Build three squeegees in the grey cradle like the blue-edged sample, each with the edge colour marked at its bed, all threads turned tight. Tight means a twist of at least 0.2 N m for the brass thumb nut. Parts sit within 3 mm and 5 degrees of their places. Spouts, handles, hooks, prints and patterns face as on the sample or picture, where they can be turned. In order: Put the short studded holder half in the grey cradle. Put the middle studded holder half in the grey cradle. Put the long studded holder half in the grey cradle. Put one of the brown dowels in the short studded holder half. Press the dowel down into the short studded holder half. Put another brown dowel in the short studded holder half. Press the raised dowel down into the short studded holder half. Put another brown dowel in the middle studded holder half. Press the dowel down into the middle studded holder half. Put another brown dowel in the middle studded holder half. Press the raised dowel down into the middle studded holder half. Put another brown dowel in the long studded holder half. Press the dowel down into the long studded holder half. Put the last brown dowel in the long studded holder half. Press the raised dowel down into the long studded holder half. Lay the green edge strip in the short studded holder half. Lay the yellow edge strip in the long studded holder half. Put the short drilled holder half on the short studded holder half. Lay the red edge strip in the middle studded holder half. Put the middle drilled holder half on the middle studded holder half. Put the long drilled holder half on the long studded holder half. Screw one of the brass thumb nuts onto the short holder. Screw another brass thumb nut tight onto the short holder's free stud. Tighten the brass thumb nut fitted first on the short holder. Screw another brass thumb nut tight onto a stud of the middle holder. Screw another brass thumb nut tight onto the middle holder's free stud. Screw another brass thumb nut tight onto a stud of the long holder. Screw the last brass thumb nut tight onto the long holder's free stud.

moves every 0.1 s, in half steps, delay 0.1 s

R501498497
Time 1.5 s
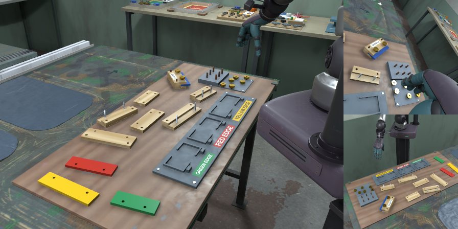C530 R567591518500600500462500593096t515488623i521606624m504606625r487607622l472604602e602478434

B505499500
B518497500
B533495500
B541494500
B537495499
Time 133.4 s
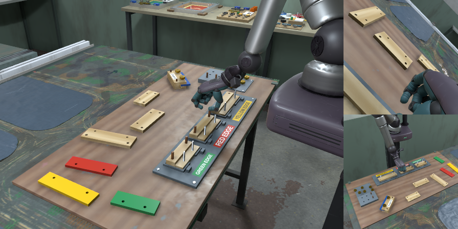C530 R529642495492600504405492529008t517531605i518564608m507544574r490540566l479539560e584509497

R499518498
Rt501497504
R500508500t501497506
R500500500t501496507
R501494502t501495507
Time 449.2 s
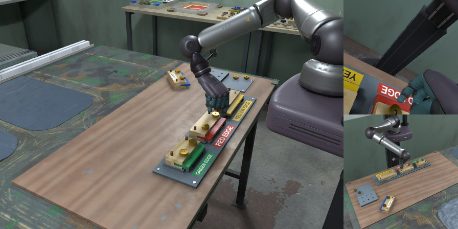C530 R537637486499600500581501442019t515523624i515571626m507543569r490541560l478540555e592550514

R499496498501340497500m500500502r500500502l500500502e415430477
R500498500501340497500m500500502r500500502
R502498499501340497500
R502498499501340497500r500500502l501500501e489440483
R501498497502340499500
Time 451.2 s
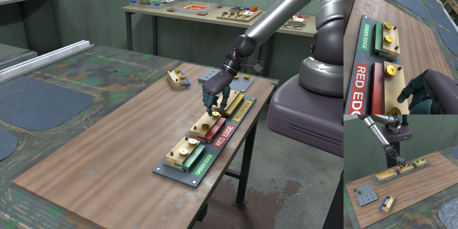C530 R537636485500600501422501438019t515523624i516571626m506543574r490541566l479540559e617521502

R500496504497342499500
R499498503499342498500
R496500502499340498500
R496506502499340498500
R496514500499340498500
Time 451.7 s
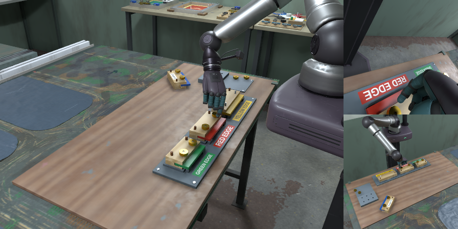C530 R537636486499600501520501402019t515523624i516571626m506543574r490541566l479540559e598531509

R497518499501350497500e382516493
R497514499501390497500
R497508499501438497500
hold
hold
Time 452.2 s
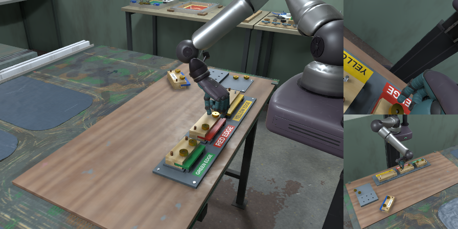C530 R537639486499600500589501455019t515523624i516571626m506543574r490541566l479540559e578533508

hold
hold
hold
Rt500505500i500494500
hold
Rt500505500i500493500
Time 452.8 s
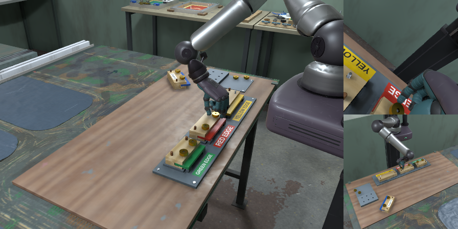C530 R537639486500600500591500458015t515525625i516568626m506543574r490541566l479540559e577533508

Rt500505500i500493500
Rt500505500i500498500
Rt500504499i500494498r500500499
Rt501510497i502487496m500500498r500500497l500500498
Rt501517494i503480493m500500497
R502500499500506500500t501518494i503480493m500500497r500500497l501500497
R502500499500542500500t501519494i503479493m500500497r500500497
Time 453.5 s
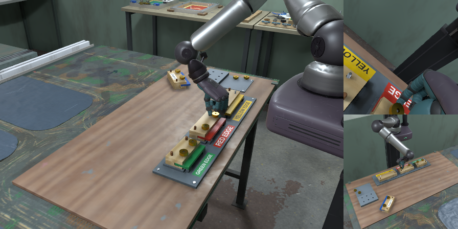C530 R537639486500600500591500458009t515529624i515563626m506544572r490541564l479540558e577533508

R502498499500584500500m500500497l501501498
R502498499500618500500t502519494m500500497r500500497l500500498e582508514
R500500500501634502500m500500497l500500498
R500500500499638503500
R500498500499640503500i503481493m500500497r500501497l500501498
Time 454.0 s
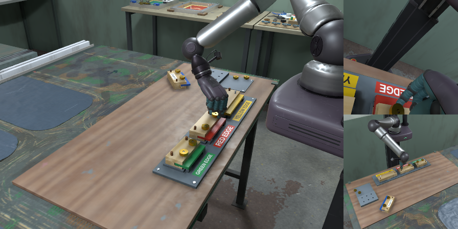C530 R537639486500600501556500417009t514529624i515562626m506544568r490540560l479540554e587534510

R502498499498640501500
R502498499498640501500m500500497l500501498
R502500499500640500500
R502500499501640502500t504519494m500501498r500501499l500501499
R502500499501640502500
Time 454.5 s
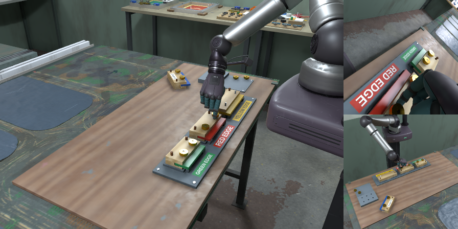C530 R537640486500600500463500407009t513529624i515562626m507544564r490541557l478541552e609530508

R501498497501640502500
R501498497501640502500r499501499
R501498497501640502500
R501500497501638502500
R503500497501638502500e431472501
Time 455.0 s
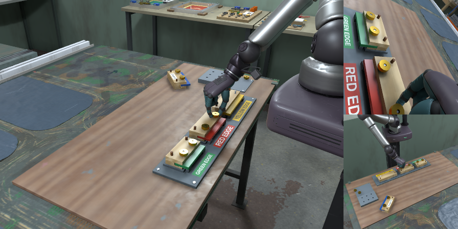C530 R536640486500600500402500478010t514529624i515562625m507545563r490543556l478542551e617519501

R504500498500638500500e417496515
R504500498502638499500
R504500498501636497500e394542536
R505500496503636497500
R505500496501638497500t506521494i503483494e387574535
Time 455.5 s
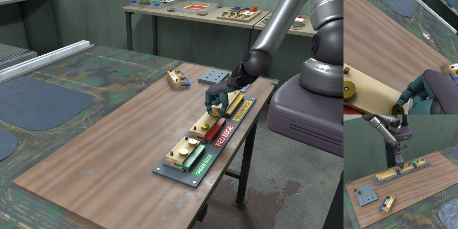C530 R536640486498600499426500567010t513528624i515561625m507545563r489543556l478542551e602518504

R502500495501638497500
R502500495501638497500e405582522
R500500496501638497500
R500500494501640497500e440578517
R498500496499640498500
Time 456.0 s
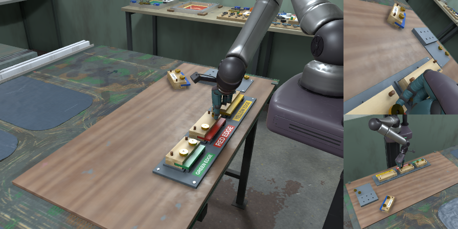C530 R537640487499600500513500599010t515528625i516561625m507545563r489543556l478542551e583533509

R498500496499640498500e474568511
R498500496499640498500
R497500497499640498500e493526505
R497500497498640501500
R497500497498640501500
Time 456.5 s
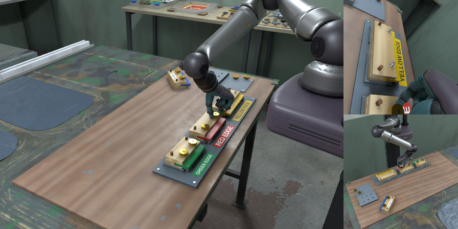C530 R538640486500600501589500546010t515528624i516561625m507545563r489543556l478542551e578544511

R497500497499640503500
R497500499498640501500
R497500499500634500500e574528510
R498500501500598500500
R498500501
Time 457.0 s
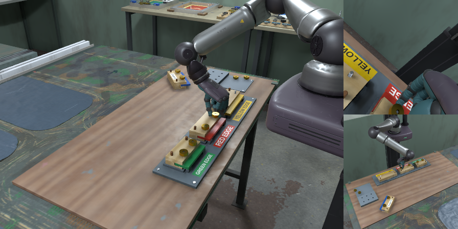C530 R537640486500600500588500453010t515528625i516561625m507545563r489543556l478542551e586548513

R498500501499524503500
hold
hold
R498500501501500502500
hold
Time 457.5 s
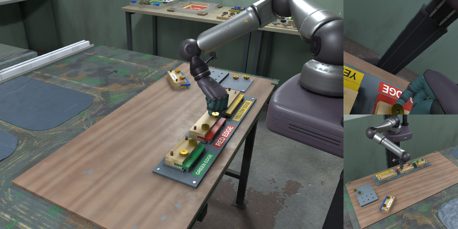C530 R537640486500600500574500433010t515529624i516562626m507545563r489543556l478542551e592550513

R500500500500498500500t502511497i501491497
R500500500500496500500t500499500i500499500
R500500500500492500500t500497500i500501500
R500498500500488500500t500495500i500503500
R501492497501462502500t500493500i500507499m500500502r500499502l500499501
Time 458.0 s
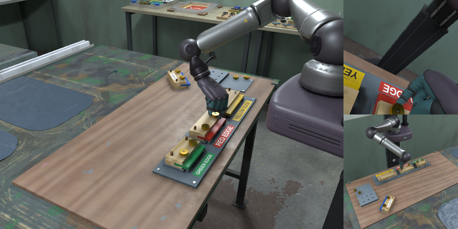C530 R537640486500600500575500434012t515527624i515564626m507545563r489543556l478542551e591550513

R501484497501420502500t500496500i500507499m500500504r500499504l501498505
R501480497500382500500t500499500i500504500m500500506l500499503e435470490
R501482497502360499500m500500506r500499506l501499505e434462487
R499486498502350499500i500499500m500500506l501499504e442462485
R500492500502348499500m500500502r500499505e454456484
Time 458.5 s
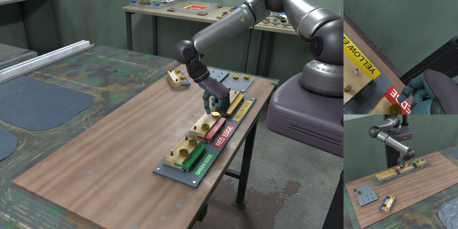C530 R537637486499600500599501483020t515523624i515571626m507545569r490541561l478540555e583545512

R500494500501348497500m500500502r500500502l500499502e467454483
R502496499501348497500m500500502r500500502
R501498497502346499500l500500501e507444486
R501498497502346499500m500499501
R501498497500346500500m500499501e552434485
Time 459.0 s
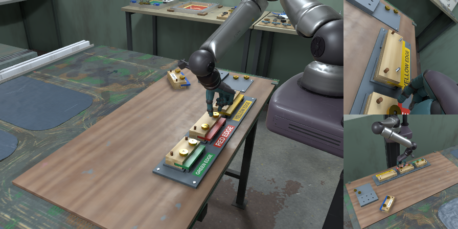C530 R537637486500600500563500577019t515523624i515570625m507544573r490540566l478539559e577535509

R501498497500348500500
R503498497500348500500e599426478
R502498495502348499500
R502496495502346499500e625428463
R503496497501346502500
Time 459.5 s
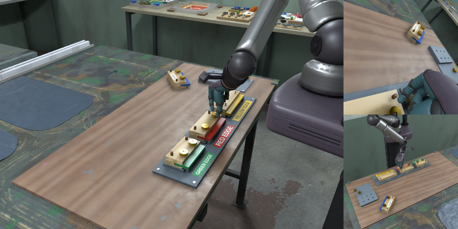C530 R536637486500600500464500593019t515523624i515570625m507543574r490541566l478539560e591521505

R506498498501346502500
R508498499500346500500
R511500500502346499500
R512500502502346499500
R511500506500346500500e554562521
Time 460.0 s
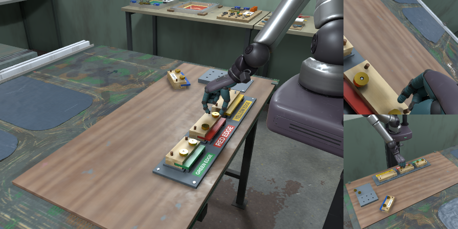C530 R536636485500600500401500513019t515523624i515570625m507543574r490541566l478539560e612512499

R509500507499348498500e517572534
R505498507499348498500e475572543
R500498506497348499500e441566546
R500498504497348499500
R499498503497348499500
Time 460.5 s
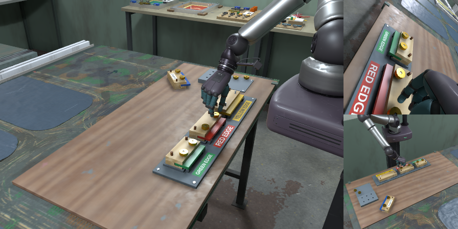C530 R537637485500600501440501420019t515523624i515570625m507543574r490541566l478539560e615525504

R499500503499348498500
R496502502499348498500
R496508502499348498500
R496516500499346498500e373524501
R496518500499372498500
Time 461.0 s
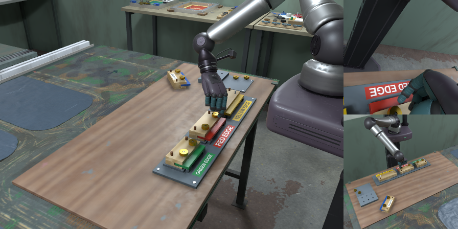C530 R537637486499600501541501409019t515523624i515570625m507543574r490541566l478539560e592532510

R496512500499418498500
hold
hold
R500500500500496500500
hold
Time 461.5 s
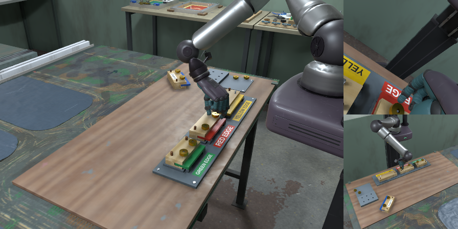C530 R537640486500600500584500445019t515523624i515570625m507543574r490541566l478539560e580534509

hold
Rt501505500i500496500
hold
Rt500505500i500496500
Rt500504500i500496500
Rt500504500i500496500
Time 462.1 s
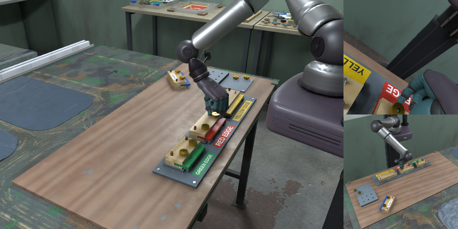C530 R537640486500600500584500446013t515527624i515567625m507543574r490541566l478539560e579534509

Rt500500499i500499500
Rt500507498i501493498m500500499r500500499l501500499
Rt501514496i502487496m500500497r500500497l501500497
R501500497502508499500t501519494i502482494
R501500497502544499500m500500497r500500497l501500497
R501498497500588500500i503483494m500500497r500500497l501501497
R502498499501622502500m500500497e591504510
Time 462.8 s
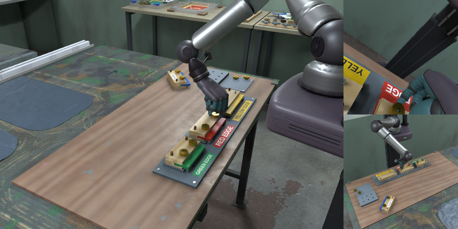C530 R537640486500600500581500441008t515530624i515564625m507543571r490540563l479539557e580534509

R502498499501638502500t503517495m500500497r500500497l500500498
R502498499499644503500m500500497r500501497l500500498
R502498499498646501500
R502498499498646501500t505518495m500500497r500501497l500501498
R502498499498646501500
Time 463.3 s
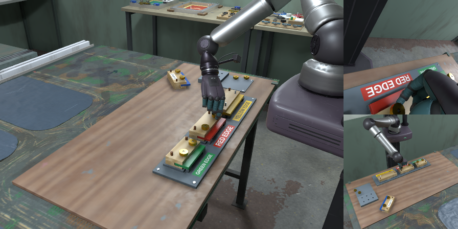C530 R537640486500600501504501400008t513530624i516564625m507544567r490541559l479540553e600533510

R502498499501646502500
R502498499501646502500i502484495m500501498r500501499l500501499
R502500499501646502500
R501500497501646502500
R501498497501646502500
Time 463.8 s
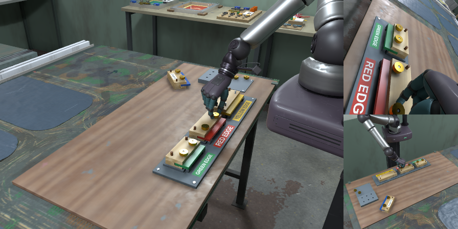C530 R537640486501600500417501444009t514530624i516563625m507544563r490542556l478541551e617524503

R501498497501646502500
R502498499501646502500e429480506
R502500499500644500500
R504500498502644499500t506519494i501486495r500501499e402536535
R504500498501644497500
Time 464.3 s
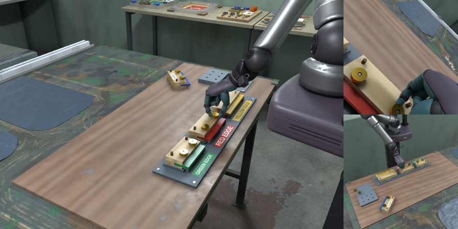C530 R536640486499600499408499540010t514529625i516562625m507545563r490542556l478542551e608516502

R506500498503644497500e385576542
R503500497503644497500
R503500497501644497500e398590530
R500500496501644497500
R500500496501644497500t504521493e432586518
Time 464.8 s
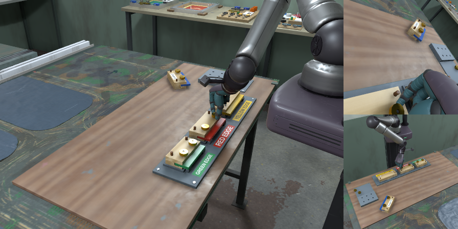C530 R537640486499600500485500599010t515529624i515562625m507545563r490543556l478542551e588529509

R500500496499646498500t504520494
R500500496499646498500
R500500496499646498500e470536502
R498500496499646498500
R498500496499638498500
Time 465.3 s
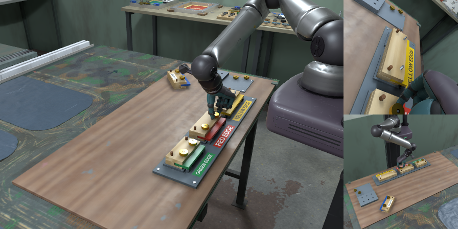C530 R537640486499600500575500566010t515529624i515563625m507545563r490543556l478542551e578543511

R498500496500602500500
R498500496498558501500
hold
R497500499
hold
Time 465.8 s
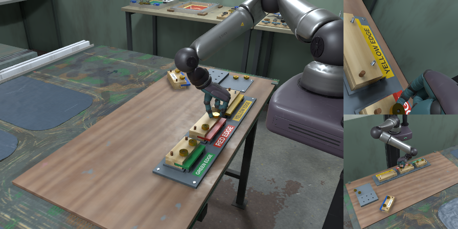C530 R537640486500600500600500509009t513530624i515563625m507545563r490543556l478542551e579546512

Rt507519494
Rt509529488i505474489m500500501r499500501
Rt510541478i508462479
R500500500500514500500t510542477i508461478
R502500499500534500500t510542477i509460478m500501500
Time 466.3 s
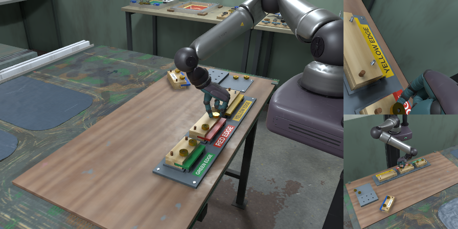C530 R537640486500600500600500508007t514532624i515564625m507545563r490543556l478542551e579546512

R502500499500554500500r500500499e522518506
R502500499500566500500m500500499
R502500499500566500500
R502500499500560500500
R501500497500552500500
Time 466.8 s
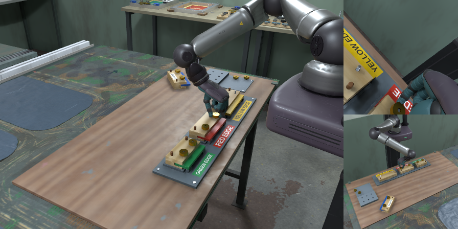C530 R537640486500600500596500471007t513532624i515564625m507545563r490543556l478542551e583549513

R501500497501548502500e532514504
R501500497501544502500
R501498497501544502500
R501498497498544501500t515541477
R501498497498544501500
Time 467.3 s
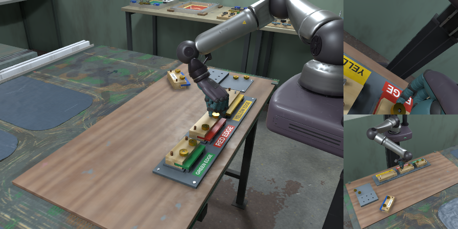C530 R537640486500600501582500443007t511532623i516564625m507545563r490543556l478542551e589551513

R502500499500544500500
R502500499500544500500
R499500498500544500500
R499498498501544502500
R499498498501540502500e539508499
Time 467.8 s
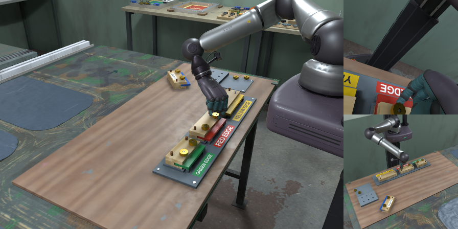C530 R537640486501600500562500421007t510532623i516564625m507545563r490543556l478542551e595552514

R501498497501532502500t516541477
R501500497500524500500
R501500497500518500500
R502500499500516500500
R502500499500516500500
